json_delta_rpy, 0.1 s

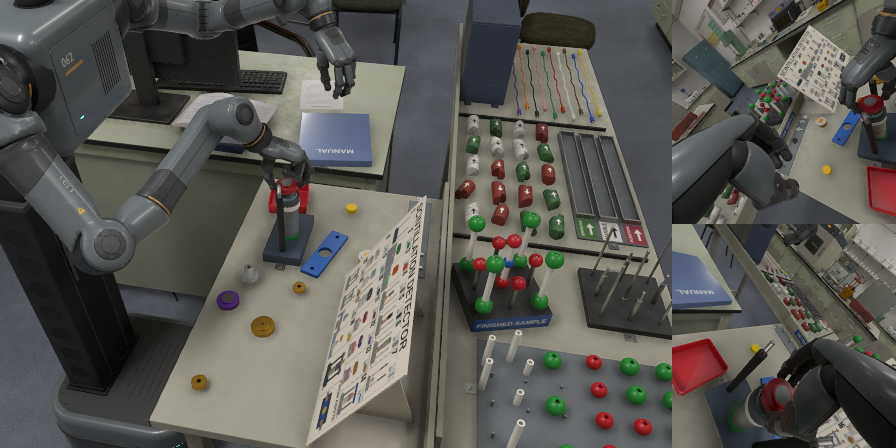R 483 74 184, 0 -1 -100, 87 48 0, 43, tips 17 15 123, 26 75 125, 6 75 124, -13 42 57. L 546 292 309, 0 0 -100, -76 65 0, 24, tips 17 -26 123, 25 -67 124, 6 -67 125, -13 -40 67. Base. Camera 769 -923 958, -13 74 -66, 98 18 2

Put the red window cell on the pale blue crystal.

{"right": {"position": {"x": 0.0, "y": -0.1, "z": -2.9}, "grip": 0.30}}
